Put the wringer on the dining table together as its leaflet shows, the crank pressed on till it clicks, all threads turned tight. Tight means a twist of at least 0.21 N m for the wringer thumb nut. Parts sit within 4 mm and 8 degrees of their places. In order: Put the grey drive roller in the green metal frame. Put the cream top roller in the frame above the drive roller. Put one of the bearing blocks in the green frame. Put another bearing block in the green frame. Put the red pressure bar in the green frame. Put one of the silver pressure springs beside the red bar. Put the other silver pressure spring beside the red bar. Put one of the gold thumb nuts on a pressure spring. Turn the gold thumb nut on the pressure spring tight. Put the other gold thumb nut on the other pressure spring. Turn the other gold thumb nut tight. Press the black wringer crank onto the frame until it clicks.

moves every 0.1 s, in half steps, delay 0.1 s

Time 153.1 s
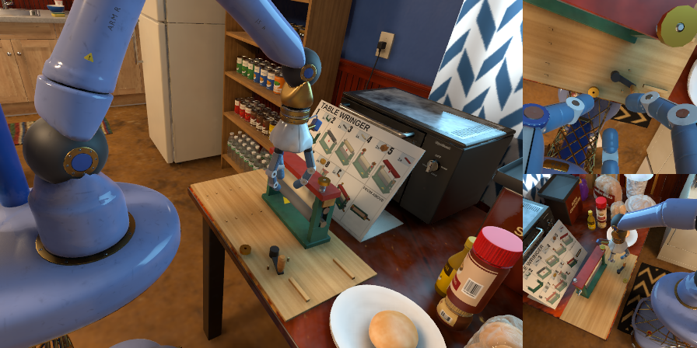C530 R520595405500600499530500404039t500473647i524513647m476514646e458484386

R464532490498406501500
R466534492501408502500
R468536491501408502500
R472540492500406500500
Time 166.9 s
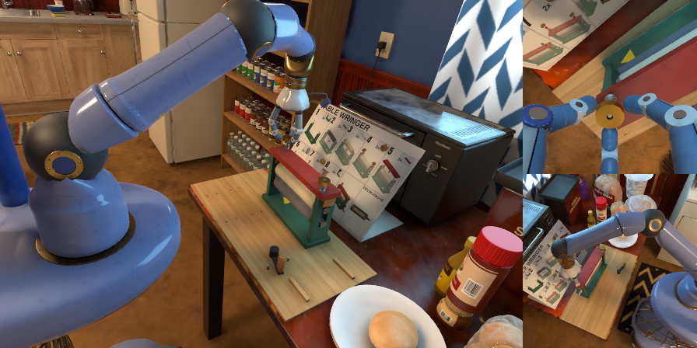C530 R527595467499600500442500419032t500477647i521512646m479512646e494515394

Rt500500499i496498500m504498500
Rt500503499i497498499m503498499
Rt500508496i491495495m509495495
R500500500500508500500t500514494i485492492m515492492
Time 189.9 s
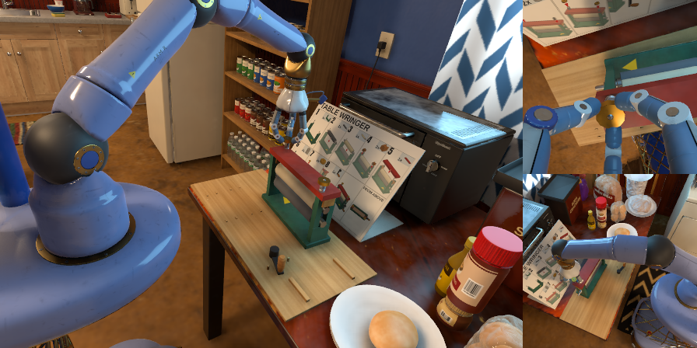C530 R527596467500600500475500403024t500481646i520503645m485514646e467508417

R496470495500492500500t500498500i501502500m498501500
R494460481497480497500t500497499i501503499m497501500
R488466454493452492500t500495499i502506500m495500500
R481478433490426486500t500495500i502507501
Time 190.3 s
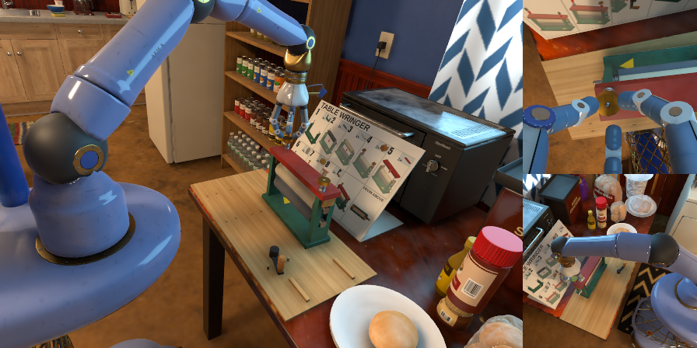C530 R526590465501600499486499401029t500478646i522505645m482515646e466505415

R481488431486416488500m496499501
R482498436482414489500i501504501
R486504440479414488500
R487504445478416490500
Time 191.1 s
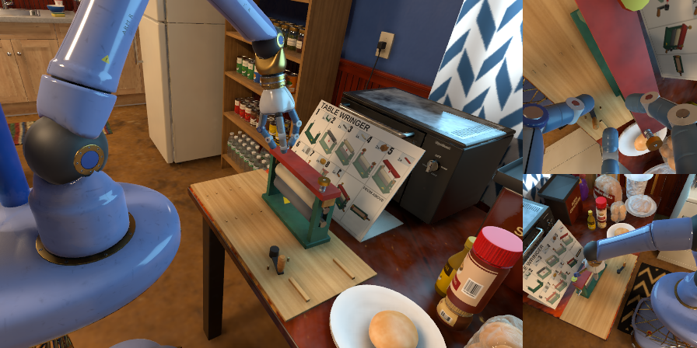C530 R520589440524596488585473454038t500473646i524513646m477514647e453487397

R488514455463420497500
R490516459461420497500
R490518459458422498500
R490520459456426499500
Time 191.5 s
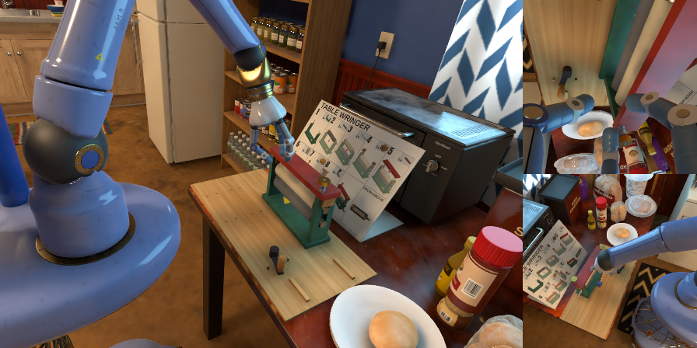C530 R518592428538591482590468529038t500473646i523513646m477514647e450484393

R490522459452424500500
R490524461453428502500
R490528461449430503500
R491530463445430504500
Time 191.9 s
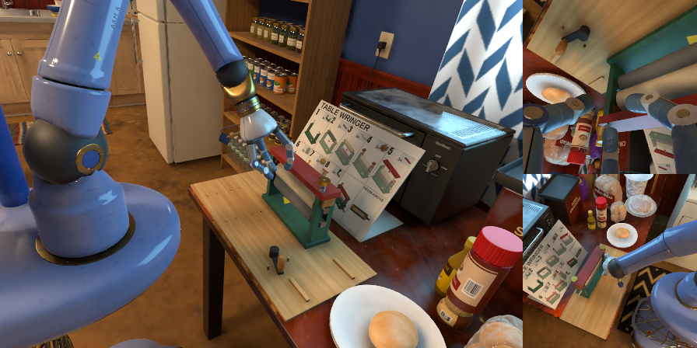C530 R516597419549584477557489582038t500473646i523513646m477514647e448483392

R493532464445432504500
R493536464443434505500
R492540467441438506500e516522539
R492546469438438509500
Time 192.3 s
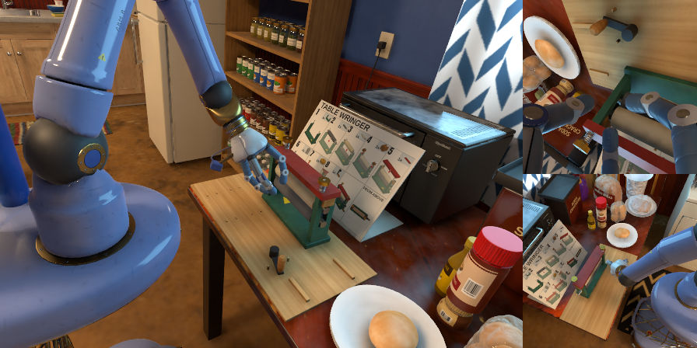C530 R515604411560575473506530595038t500473646i523513646m477514647e449486398

R495552470436440509500
R496558474436444509500
R497568478434446510500
R499570484440452508500
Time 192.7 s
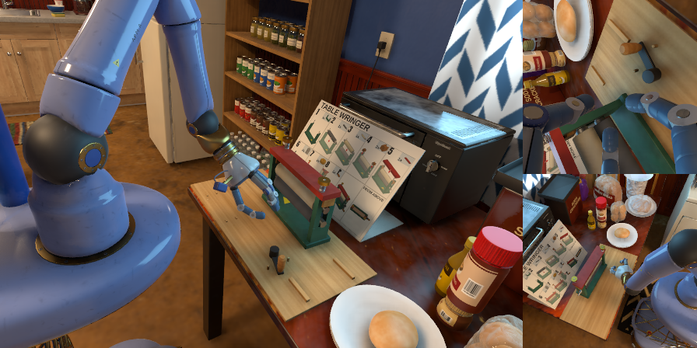C530 R514615404569565468464569563038t500473646i524513646m477514647e453495411

R501562489456466507500
R502544493476482505500
R503520497490494501500
hold
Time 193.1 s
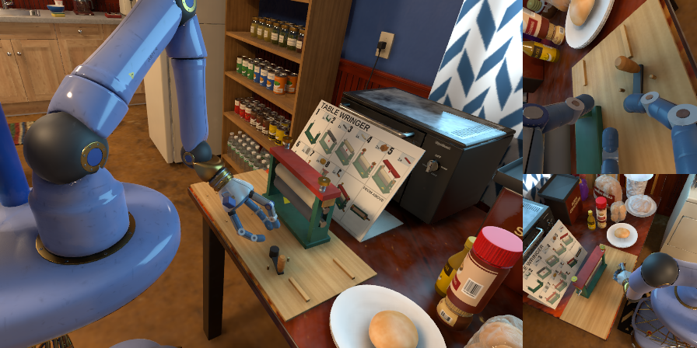C530 R514627401574558466448582525038t500473646i524513646m477514647e457511425

hold
R507516496
R515534493
R517540493501500502500
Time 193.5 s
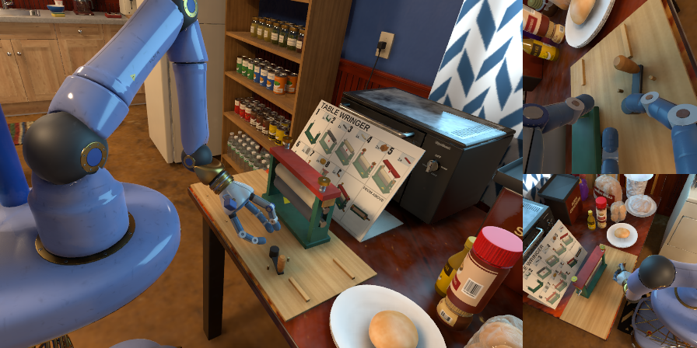C530 R515630401575557466448582523038t500473646i524513646m477514647e458513427

R516538491
R515534493
R513528496
R507514496
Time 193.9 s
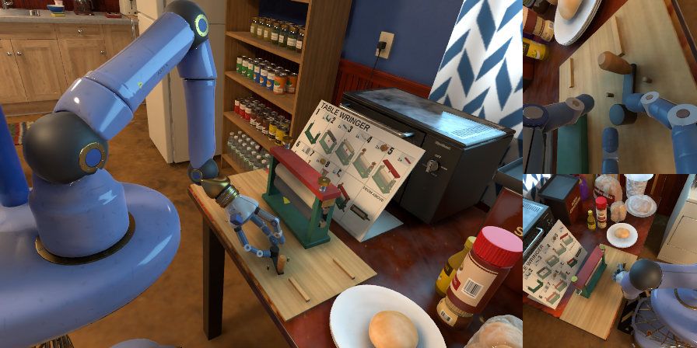C530 R518638399574558465447582523038t500473646i524513646m477514647e462522430

R501504497
hold
hold
Rt500502500i498499500m503498500
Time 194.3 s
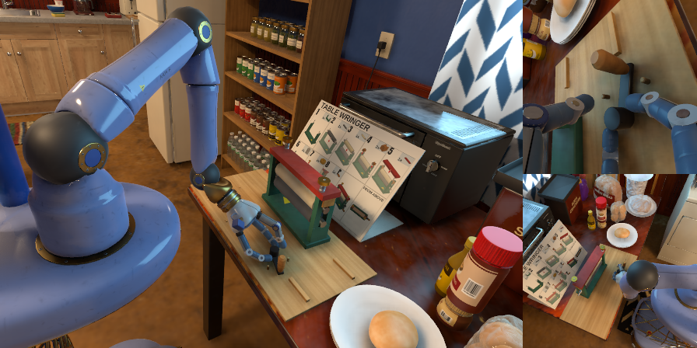C530 R519641399574558466447582523038t500473646i524513646m477514647e464524430

Rt500504500i496498500m505497500
Rt500504500i496498500m505497500
Rt500504500i496498500m505497499
Rt500504500i496498500m501499499
Rt500504500i496498500
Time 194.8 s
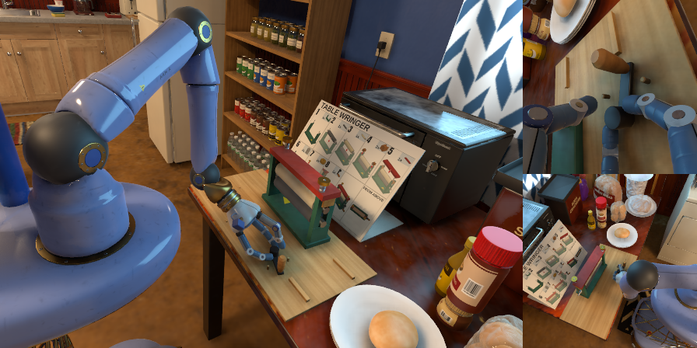C530 R519641399574558466447582523029t500477646i520511646m482511647e464524430

Rt500504500i500501500m499500500
Rt500504500i501500500
Rt500504500
Rt500504500
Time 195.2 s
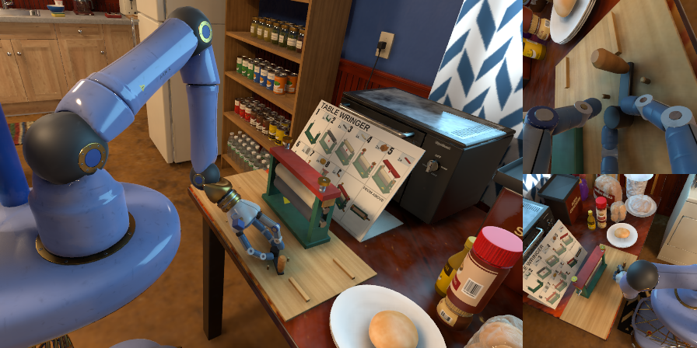C530 R519641399574558466447582523025t500482646i518511647m481511647e464524430

Rt500504500
Rt500504500
Rt500504500
Rt500504500
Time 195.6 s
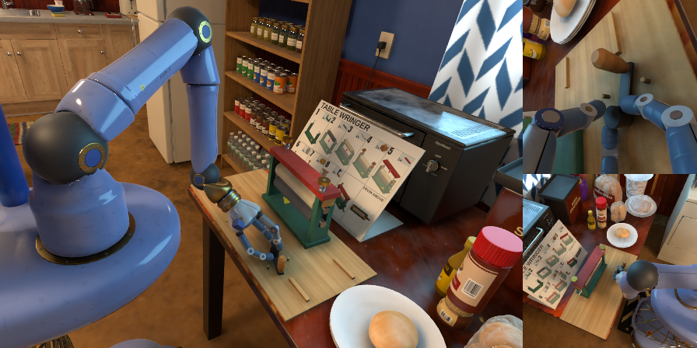C530 R519641399574558466447582523022t500487646i519511647m481511647e464524430

Rt500504500
Rt500504500
Rt500504500
Rt500500499i498499499m502499499
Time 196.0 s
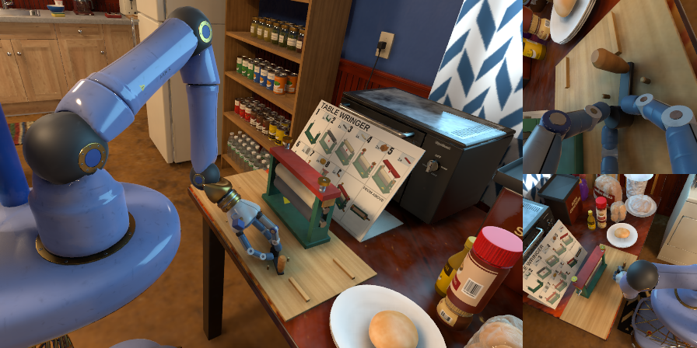C530 R519641399574558466447582523019t500492647i519511647m481511647e464524430

Rt500504497i492496497m508496497
hold
Rt500505498i493496497m507496497
Ri492496497m508496497
Rt500505498i491496496m509495496
Rt500505497i490495495m510495495
Rt500506497i489495495m511494495
R500496500t500507496i488494494m512494494
R497476499498498501500m512493494
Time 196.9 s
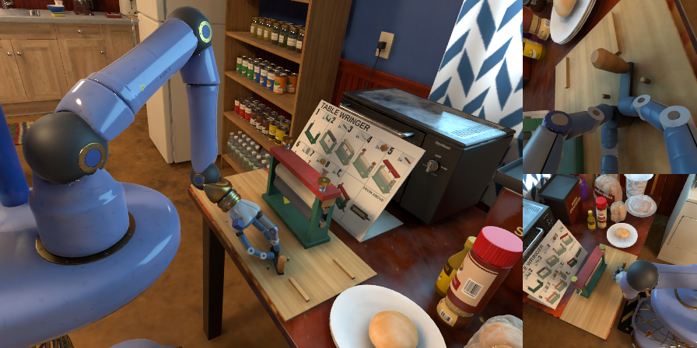C530 R519641399574558466447582523014t500494645i517509646m483510646e464524430

R493454498494494502500i487494494m513493494
R483428499483482507500
R473410502471470515500t500506497i486493493m514495493
R468404512462462518500t500507496i485493492m515495492e435406447
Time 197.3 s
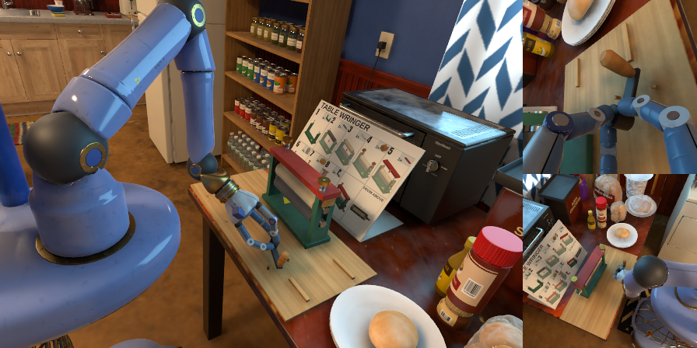C530 R518631399575558467443581514012t500496644i516508646m483508646e459514426

R468406525455454518500m516495492e431412440
R469416537450450520500
R472426546447450518500
R476436558448450516500
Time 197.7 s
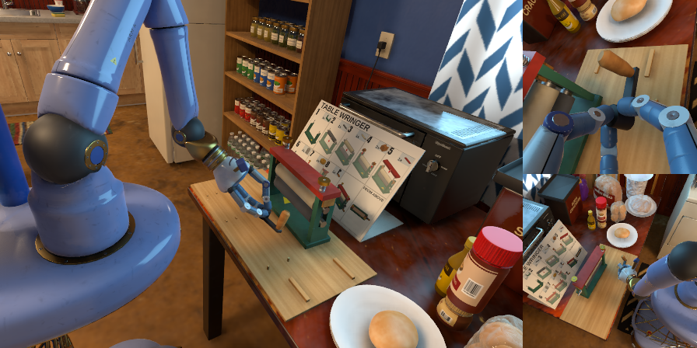C530 R510611404576560474435569467011t500496644i516508646m484508645e446494412

R478446563448448514500
R479456567448448514500
R483462572448448514500i484494492
R483468581447448512500
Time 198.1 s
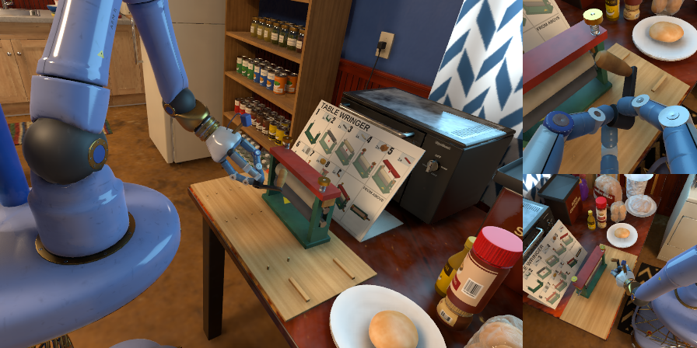C530 R505598418577560481451539422011t500496644i516508646m484509645e439486402

R484474584449448510500
R487482594450448507500
R489490600450448507500
R492500603456454505500t500506497
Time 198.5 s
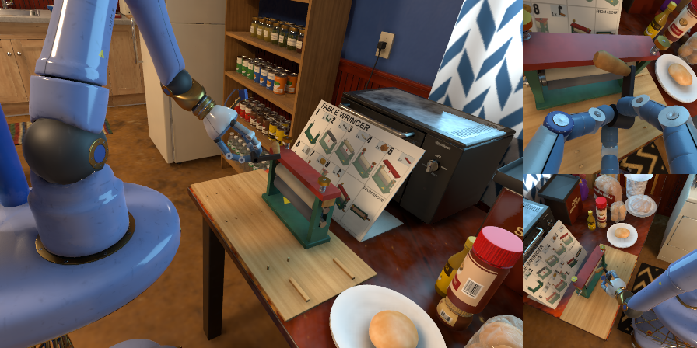C530 R502593437579560488485499401011t500496644i516508646m484509645e437486403

R496510604465462502500
R502520602479476500500
R506534601490488501500
R512548593i483496491
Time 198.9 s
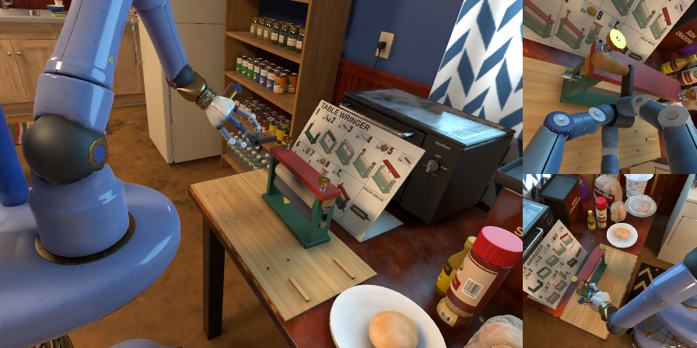C530 R501595460579560492512472405011t500496644i516507645m484509645e439494414

R519562582
R527574567
R532586549
R536592529
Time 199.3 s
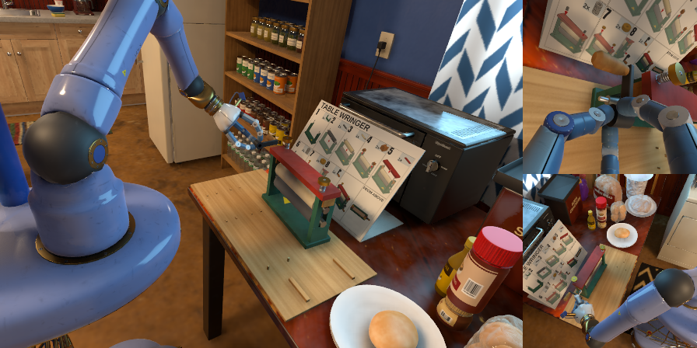C530 R504608479579561492513470405011t500496644i516507645m484509645e443510429

R536588510
R532566494
R523542487
R513518488
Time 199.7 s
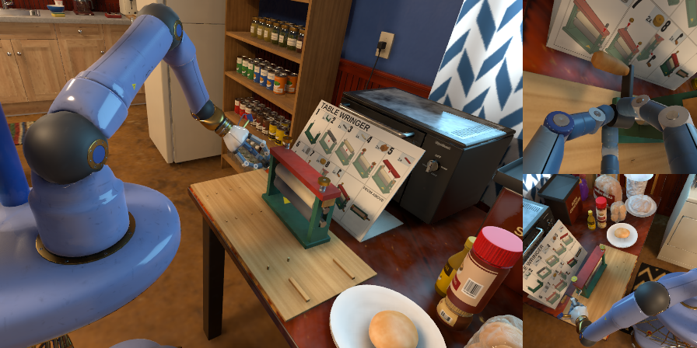C530 R511626482579560492514470405011t500496644i516507645m484509645e447525437

hold
R501500497
Ri483497491m514492492
hold
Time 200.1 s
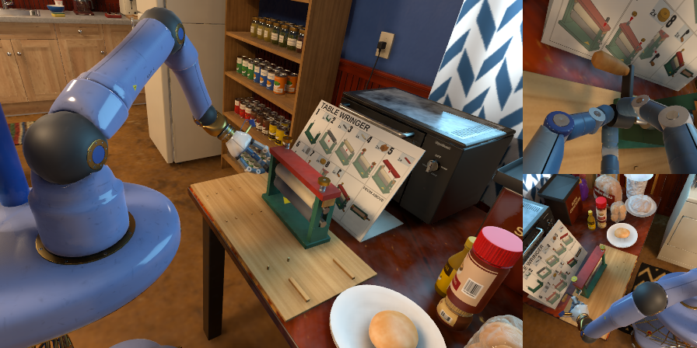C530 R513629481579560493514471405011t500496644i516507645m484509645e448526437

hold
R505498488504498501500e492488496
R508498479507498502500i484495492m516495492
R508498479
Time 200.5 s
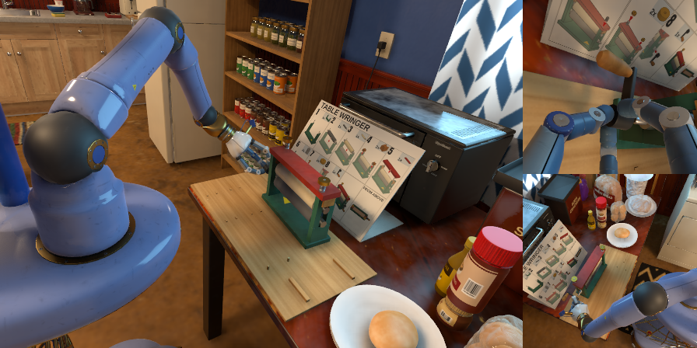C530 R514629480579561495515472405011t500496645i515509645m483508645e447525437

R507498483
hold
R506498492
hold
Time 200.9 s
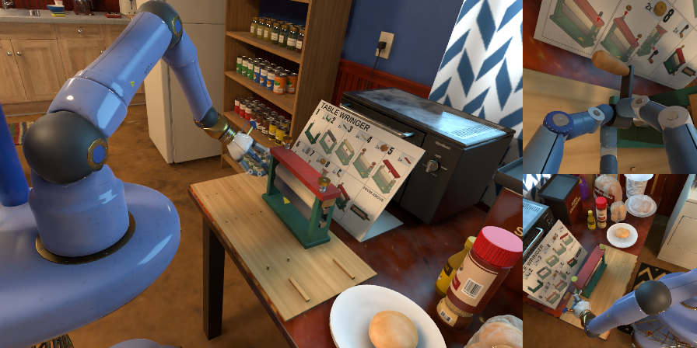C530 R514629477579562496516474405011t500495645i515507645m484508645e447523436

hold
R500500506
R495500516
R493500513
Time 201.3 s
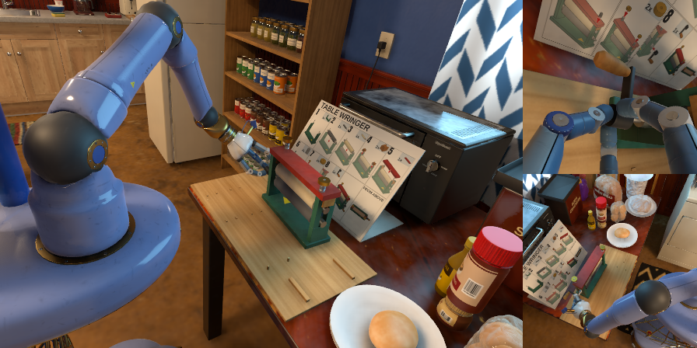C530 R514629478579561496515474405011t500495645i515508645m484508645e447523436

hold
hold
R501498502
hold
R499498498500498500500
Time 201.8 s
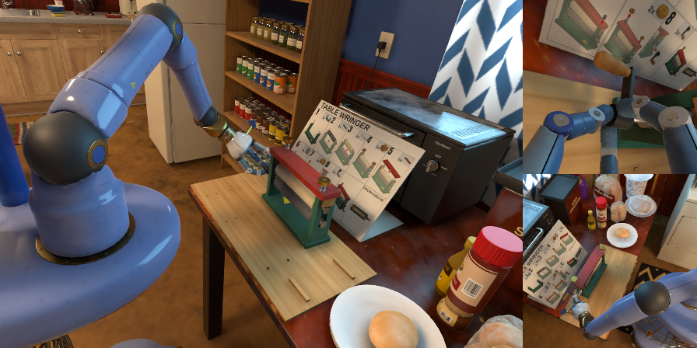C530 R514629479579561496515474405011t500496645i515508645m484508645e447524437

R504498492497492499500
R507500487497488499500t500506497i485495492m516496492
R508500485
R506498486
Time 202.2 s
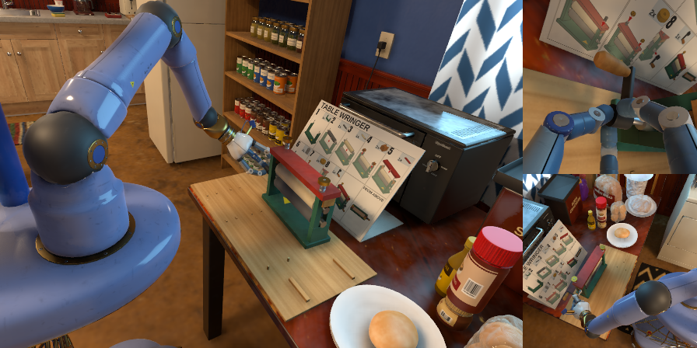C530 R514629478579561499520473406011t500496645i515508645m484508645e446523436

R503498491m516495492
hold
hold
R500500500
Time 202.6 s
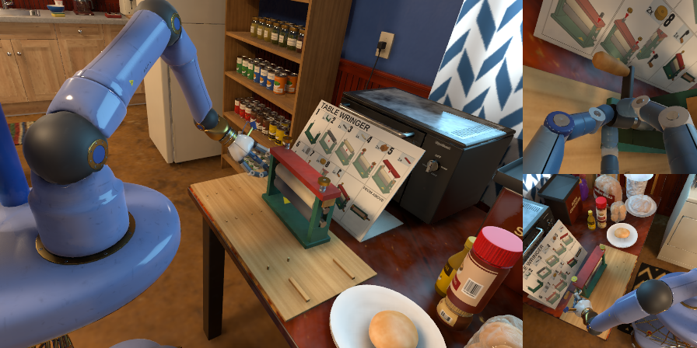C530 R515629476579561500521473406011t500496645i515508645m484509645e446522435

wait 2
R504498492t500512493i477490486m523490486
R507498483t500517489i472487480m529486480
R509500482i471487479
R507500487m529486479
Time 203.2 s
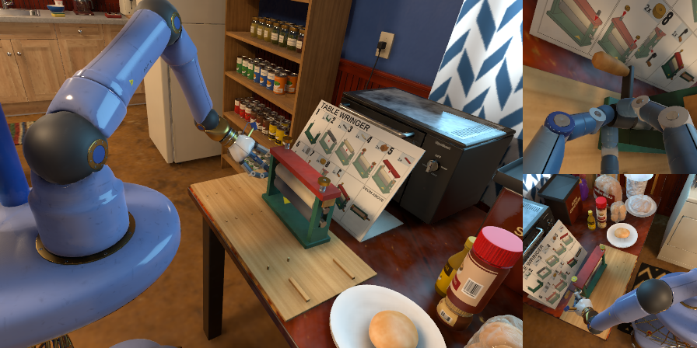C530 R516628475579561500521473406010t500496645i515508645m484509645e447521435

R505500490
R507500489
R505500490
R505500490
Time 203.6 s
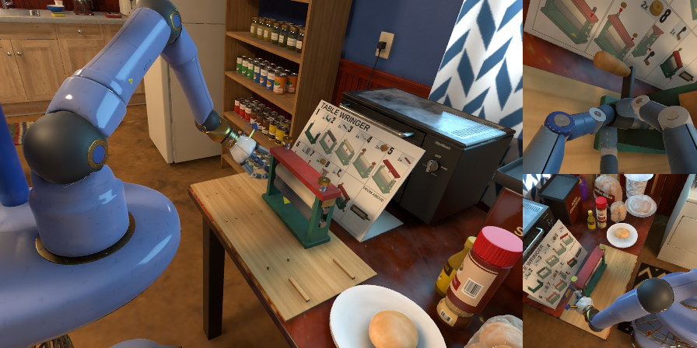C530 R517628473579561500521473406010t500496645i515507645m484508645e447520435

R505500490497500499500
hold
Rt500517488m530489480
R503500497
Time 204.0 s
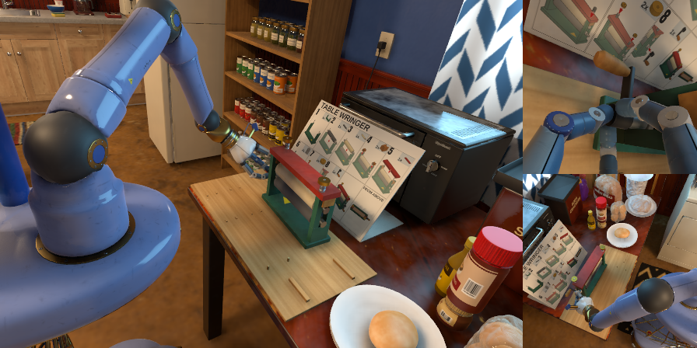C530 R517628473579561500522473406010t500496645i515507645m484507645e447520435

R501500502
R497500505
R496500508
R496500508500500500500
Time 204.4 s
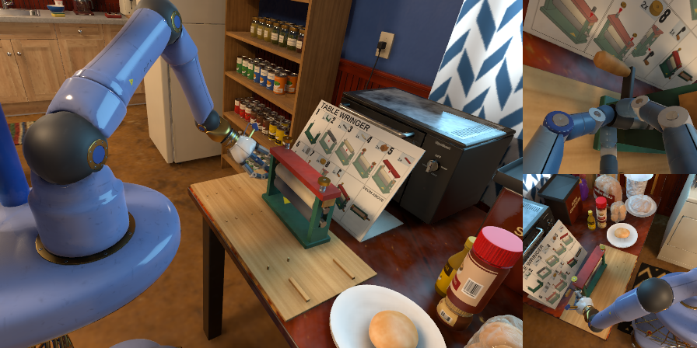C530 R517628473579561500521472406010t500496644i515507645m484507645e447521435

Rt500515490
hold
R497500505
Rt500510494i477489485m524489485
R497500505t500503498i492496496m509496496
Rt500499500i501500500m499500500
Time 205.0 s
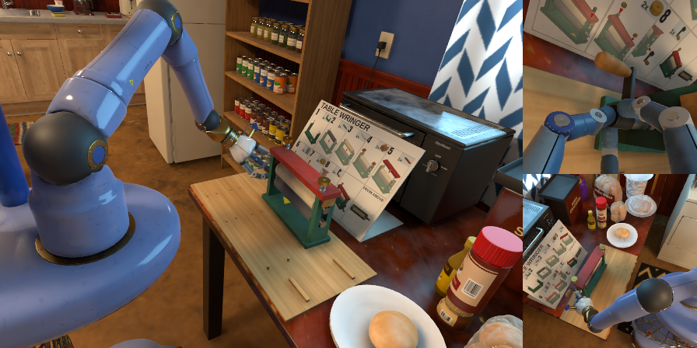C530 R516628474579561499520472406009t500498643i515509645m484509645e447521435

Rt500498500i501500500m499500500
Rt500497500i501500500m499500500
R497500505t500497500i501500499m499500499
R495500506t500492501i504502500m495502500
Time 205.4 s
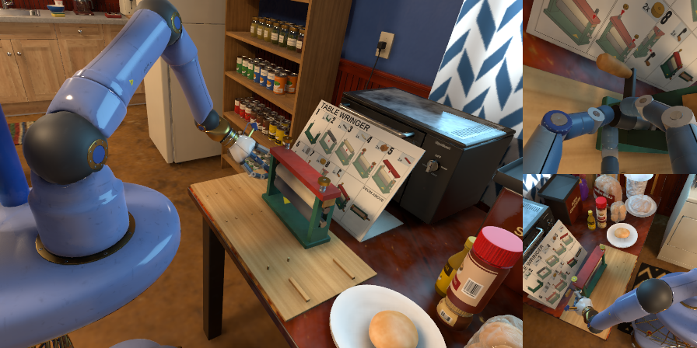C530 R516628474579561499521472406015t500496643i517511646m482511646e447521435

R483492514t500482502i510505500m490505500
R467482523t500482503i510505501m491505501
R458472526t500487502i505503501m496503501
R455464524t500492502i502502501m499501501
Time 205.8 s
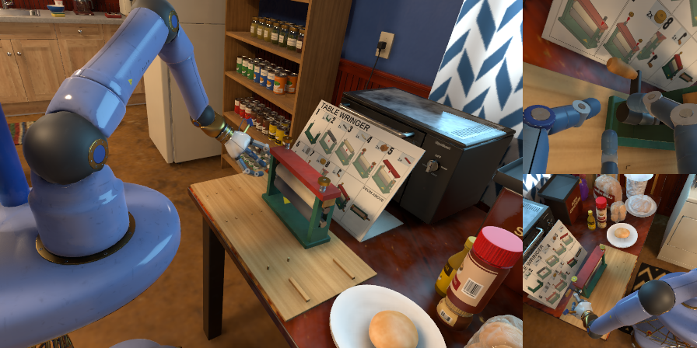C530 R511626478579561500521472406039t500478646i526515646m473515646e445521435

R456448514t500490500i505503500m495503500
R456434505t500489500i506504500m494504500
R456426501t500492500i505502500m496503500
R458428500i501500500m499501500
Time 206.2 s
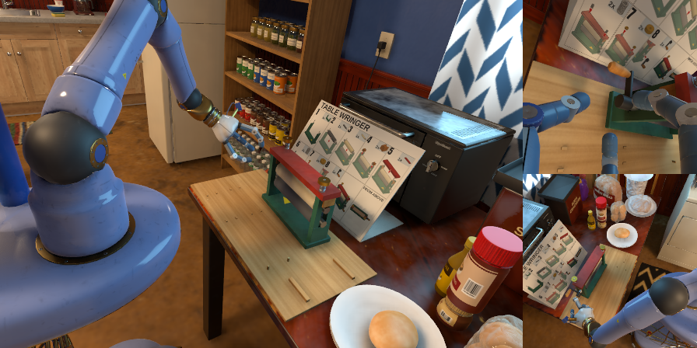C530 R502615481579561500521473406051t500468646i530517646m470517647e440513432

R465442500
R475456499
R485476500
R496492499
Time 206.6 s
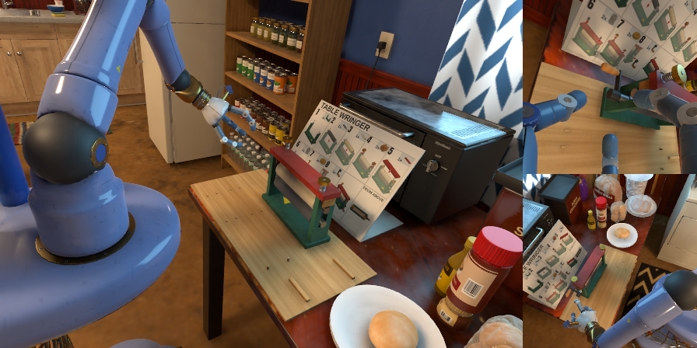C530 R494602481579561500521473406056t500465647i531518646m469518647e437504425

hold
hold
hold
hold
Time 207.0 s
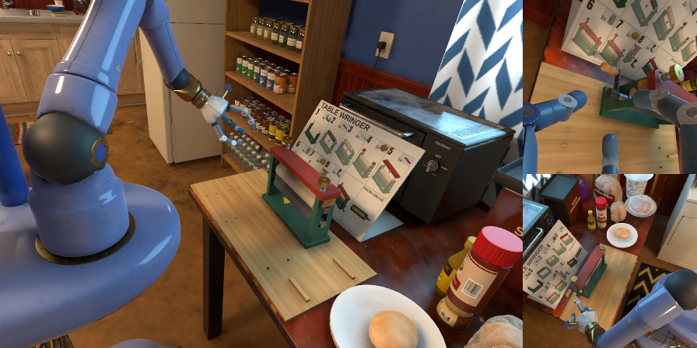C530 R494601481579561499521472406056t500465647i531518646m469518647e437504425

R502500499
hold
hold
hold
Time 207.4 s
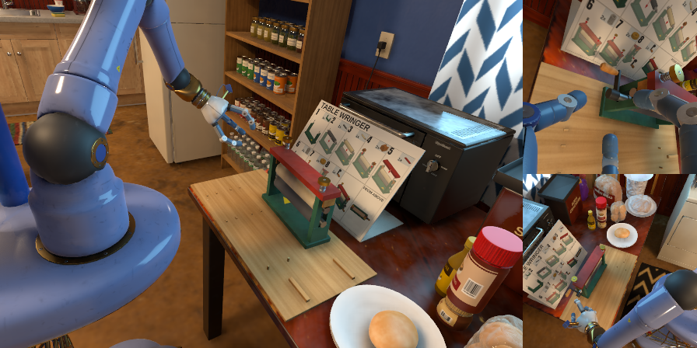C530 R494601481579561499521472406056t500465647i531518646m469518647e437504425

done
